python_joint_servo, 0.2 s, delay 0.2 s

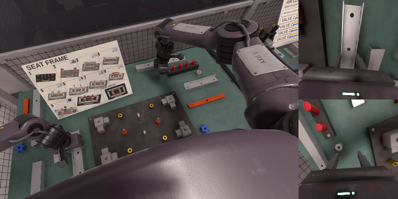R joints 78 28 -105 50 -67 5 41, 597 -268 56, 0 0 -100, -96 28 0, 59. L joints 66 56 -106 104 -56 -22 133, 367 252 0, 0 0 -100, 1 100 0, 43. Torso joints 883. Base. Head -20 60. Camera 120 -22 706, 47 -17 -87, -34 -94 0
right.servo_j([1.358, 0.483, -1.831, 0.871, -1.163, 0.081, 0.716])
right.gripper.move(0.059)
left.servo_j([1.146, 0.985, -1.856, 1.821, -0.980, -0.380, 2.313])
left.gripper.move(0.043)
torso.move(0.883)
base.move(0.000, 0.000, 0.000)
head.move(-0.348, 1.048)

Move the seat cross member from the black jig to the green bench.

right.servo_j([1.358, 0.482, -1.832, 0.869, -1.163, 0.081, 0.715])
left.servo_j([1.132, 0.973, -1.859, 1.801, -0.965, -0.380, 2.303])
left.gripper.move(0.034)
